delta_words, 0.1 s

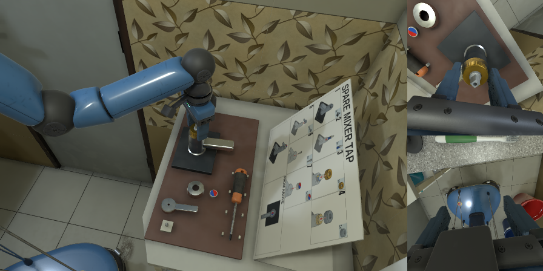R -130 644 10, 0 100 0, -16 0 -99, 94. L 1 664 526, 0 100 0, -47 0 88, 47. Base. Camera 786, 2 80 60, 100 -3 0

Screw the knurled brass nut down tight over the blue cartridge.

L up 1 ccw 30 B500500500
